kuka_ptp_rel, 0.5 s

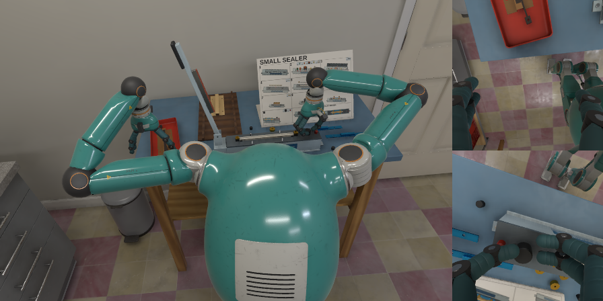R joints 122 74 -65 127 112 -96 -36, 387 -154 89, 0 1 -100, -49 87 0, 20, tips 0 -19 130, 12 18 131, -12 18 131. L joints 127 147 -55 137 -45 115 -60, 183 404 174, 0 0 -100, 0 -100 0, 126, tips 0 75 145, 12 -74 147, -12 -74 147. Torso joints 355. Base. Camera -555 18 826, 74 13 -66, 11 -99 -8

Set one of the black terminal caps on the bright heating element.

R: PTP_REL {A1 -11.73, A2 14.56, A3 6.52, A4 2.67, A5 -1.50, A6 0.71, A7 -65.93}
R: GRIP(19.7)
